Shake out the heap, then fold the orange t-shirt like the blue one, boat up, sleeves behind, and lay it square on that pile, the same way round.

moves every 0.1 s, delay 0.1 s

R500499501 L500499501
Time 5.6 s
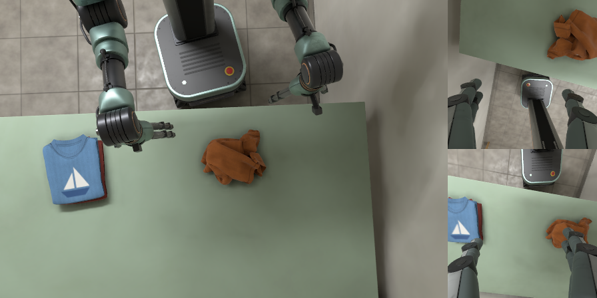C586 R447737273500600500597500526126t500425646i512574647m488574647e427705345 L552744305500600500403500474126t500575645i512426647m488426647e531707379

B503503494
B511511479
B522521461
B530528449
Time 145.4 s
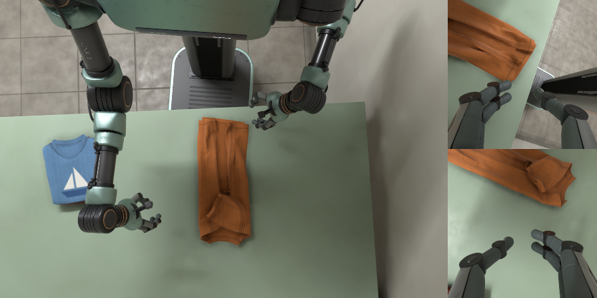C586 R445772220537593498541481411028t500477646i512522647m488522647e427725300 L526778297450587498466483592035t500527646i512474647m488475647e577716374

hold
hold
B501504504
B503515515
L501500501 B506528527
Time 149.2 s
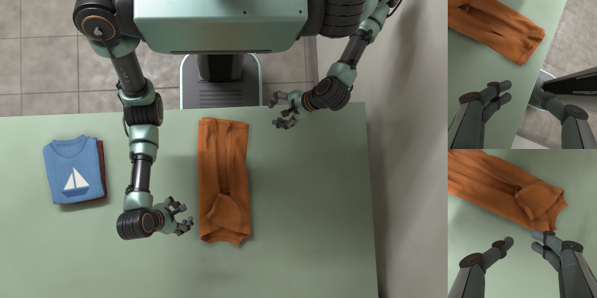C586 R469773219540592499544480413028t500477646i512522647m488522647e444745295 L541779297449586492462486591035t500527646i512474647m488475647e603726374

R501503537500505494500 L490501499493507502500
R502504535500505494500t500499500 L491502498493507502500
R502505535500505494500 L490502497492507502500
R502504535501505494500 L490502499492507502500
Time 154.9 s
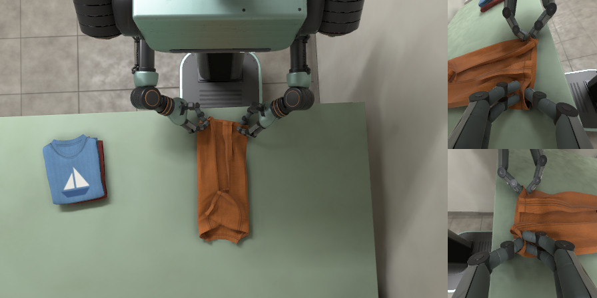C586 R483799293569570481496477403000t500493641i512508643m488511644e444737380 L516799289433569474504539592006t500511643i512488645m488488645e553739381

Lt500496499i500504499m500504499
Rt500514493i500488495m500486494 Lt500493497i500506498m500506498
Rt500514493m500485494 Lt500493497i500506498m500506498
Ri500487495 Lt500494498
Rt500515492i500487494m500484493 Li500503499m500505499
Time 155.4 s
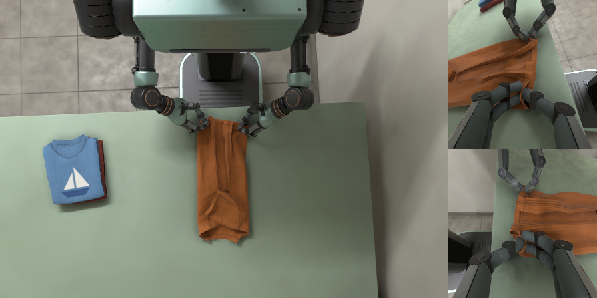C586 R483799293569570481496477403000t500495641i512507644m488510645e444737380 L516799289433569474504539592000t500506642i512493644m488492645e553739381

Ri500486494 Li500503499
Lt500495498i500504499
hold
Rm500483493 Li500504499m500506498
hold
Rt500516491 Lt500494498i500504499
Ri500486493
hold
Li500505498m500507497
Lt500493497
R500499501 L500497500
R500495500 L500493499
R500491498 L500490498
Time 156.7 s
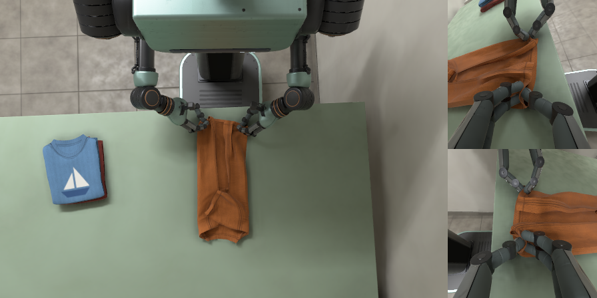C586 R483799293569570481496477403000t500495642i512507645m488509645e444737381 L517799289433569474504539592000t500506643i512494645m488493646e553739381

R500488497 L499488497
R500486496 L499487497
R500486495 L500486496
R500486494 L500486495
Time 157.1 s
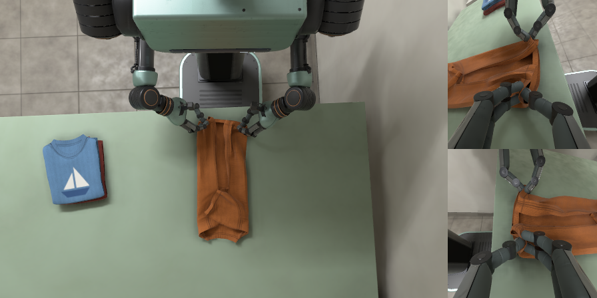C586 R483794292569570481496477403000t500495642i512506645m488508645e445737381 L516794288433570474504539592000t500506643i512494645m488493646e552739381

R500486493500499500500 L500486494
R499485491499499500500 L499485492501500500500
R499485490499499500500 L500484491501499500500
R500484489 L500484490501499501500
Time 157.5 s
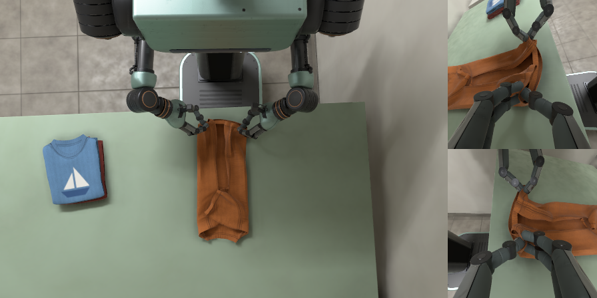C586 R483788289569570481497477403000t500495642i512506645m488508645e445739379 L516788285433570474504538592000t500506643i512494645m488493646e551740379

R500483486499499500500 L500483488
R500483485 L500483486
R500482484499499500500 L500482485501499500500
R500485487 L500486488
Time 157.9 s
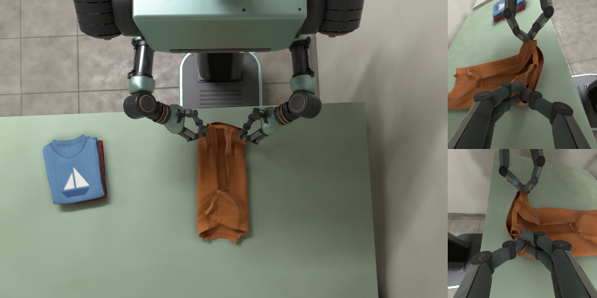C586 R483781283569570481498476403000t500495642i512506645m488508645e446742374 L517781281433569474503537593000t500506643i512494645m488493646e552743375

R500493493 L500492494
hold
hold
R500499501
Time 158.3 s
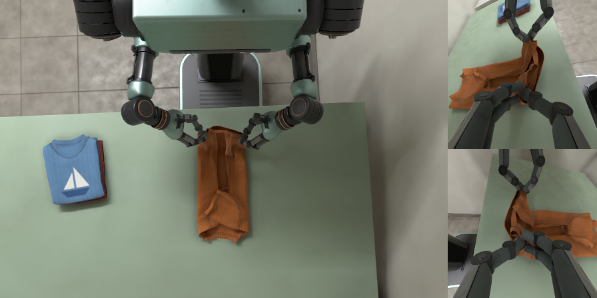C586 R483778280569569481499475403000t500495642i512506645m488508645e446744370 L517777277433570474502536593000t500506643i512494645m488493646e551745371

hold
R500499499
R500495492 L500495493
R500489484499499500500 L500488485501499501500
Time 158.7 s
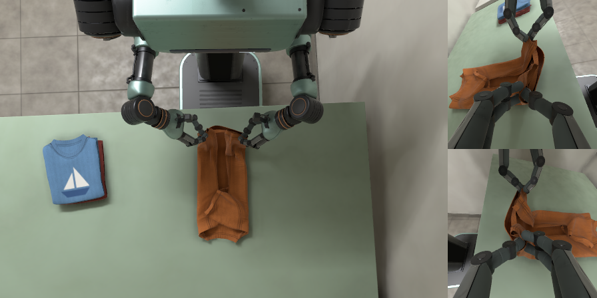C586 R483777280570569481499475403000t500495642i512506645m488508645e446744369 L517777277433570474502536593000t500506643i512494645m488493646e551745371

R499486479 L500486480
R499486477499499500500 L500486478501499501500
R500488476 L500488479
R500489476499499499500 L500489479500500501500
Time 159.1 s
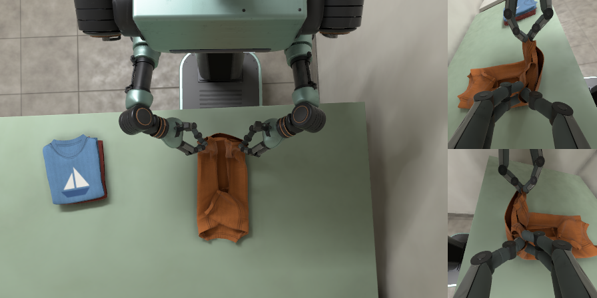C586 R483772272570569481500474403000t500495642i512506645m488508645e445749360 L517772270433569474501535594000t500506643i512494645m488493646e552749362

R500491476 L500491479501500501500
R499492475499499500500 L499493477501499501500
R499493474499499500500 L499494476
R499494473499499501500 L499495476501499501500
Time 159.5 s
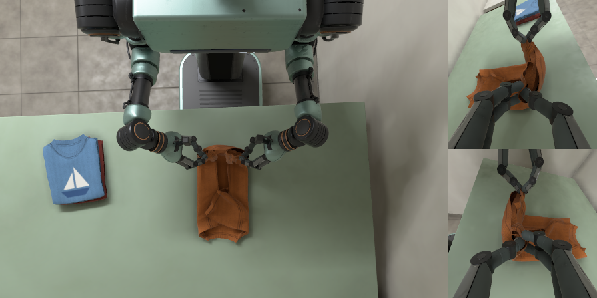C586 R483769261570569481501473404000t500495642i512506645m488508645e443752347 L517768260432569475500534594000t500506643i512494645m488493646e553752351

R500495472499499501500 L499496475501499501500
R500496471498499501500 L499497475
R500497471 L500497474501498500500
R499497472499500501500 L500498475
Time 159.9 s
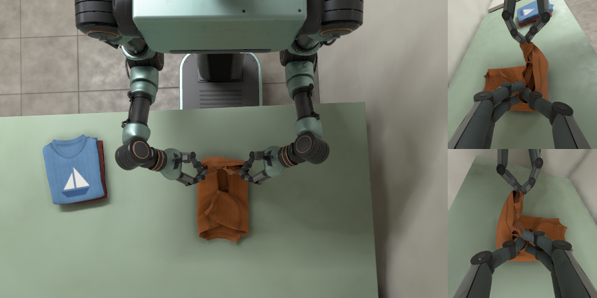C586 R483767250570569482503472404000t500495642i512506645m488508645e443754334 L517767251431568475498533594000t500506643i512494645m488493646e554754339

R499499473499500501500 L499500476
R500502473499500501500 L499503476500499500500
R500506474499500502500 L500506476
R500509473 L500509475
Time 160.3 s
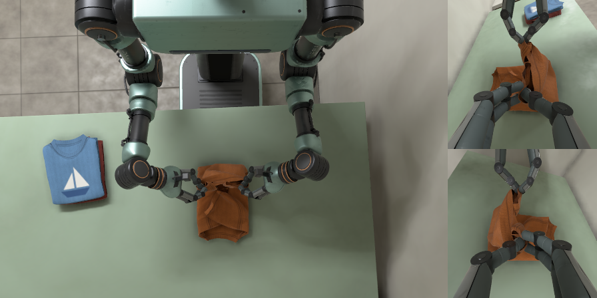C586 R483767236569570481504471405000t500495642i512506645m488508645e442753322 L516767238432569474496532595000t500506643i512494645m488493646e554754328

R500511474499500501500 L500511476
R500513475499500501500 L500513477500499500500
R500513477499500502500 L500513478
R500513477 L500513479
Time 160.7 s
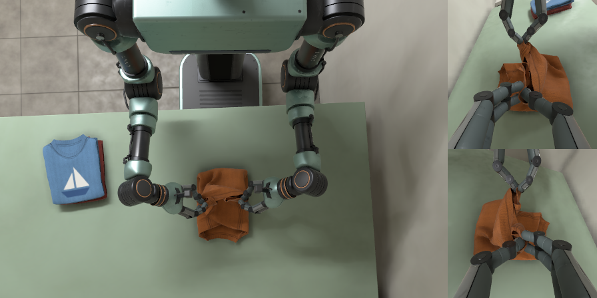C586 R483772225568571481505470405000t500495642i512506645m488508645e442751313 L517772227432569474496531595000t500506643i512494645m488493646e554752320

R501513478 L500512480501500500500
R500513479500501501500 L500512481
R500513480501501502500 L500513481501500500500
R500513481 L500513482501499500500
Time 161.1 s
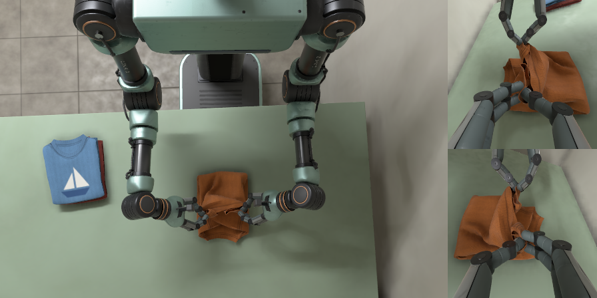C586 R484778215567572481505470405000t500495642i512506645m488508645e442749305 L517778218432569475496530595000t500506643i512494645m488493646e555750311

R500513481501500501500 L501513483501499500500
R500513482501501501500 L501514484501500500500
R500514483501501501500 L500514484501500500500
R500515484501500501500 L500514484501500500500
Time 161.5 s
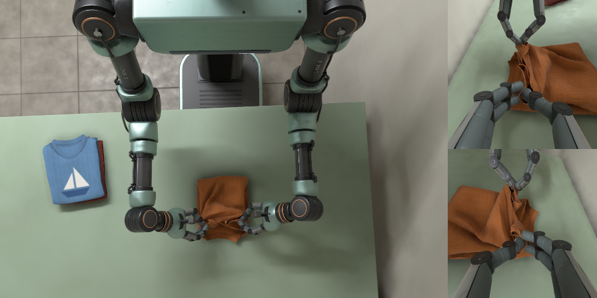C586 R484784206565574482505472404000t500495642i512506645m488508645e443745296 L517785210431569476495528596000t500506643i512494645m488493646e556748304

R500516485501500501500 L500515485501500500500
R500515486501501501500 L500515487501500500500
R500510492 L500510492
hold
